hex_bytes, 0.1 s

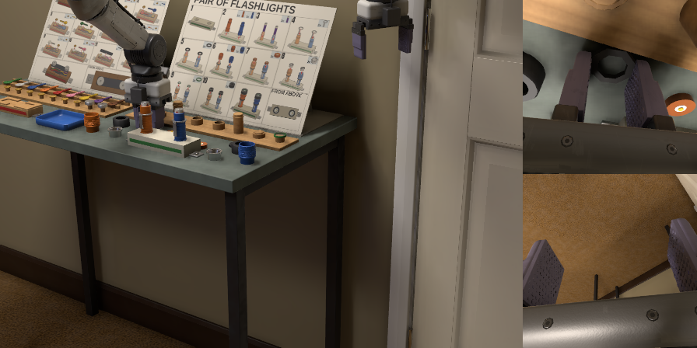R 249 402 1775, 3 100 1, 94 -3 35, 94. L -266 595 1894, 0 100 -1, 90 0 -45, 33. Base. Camera 609, 0 36 93, 100 1 0

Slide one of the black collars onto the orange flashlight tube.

8008008008008008000007D781776C7FC7F37E4FFF800800800
